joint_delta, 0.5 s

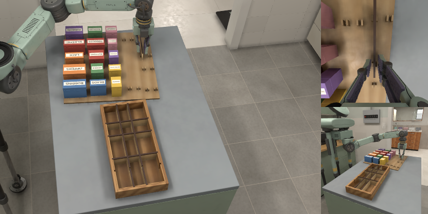R joints -57 101 82 77 -99 -100 74, 789 180 925, 0 0 -100, 100 -9 0, 18. Torso joints 607. Base. Camera 462 -1129 2136, 21 61 -76, 97 -23 8

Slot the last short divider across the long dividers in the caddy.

R498507511501491510501482 T499 B500500500
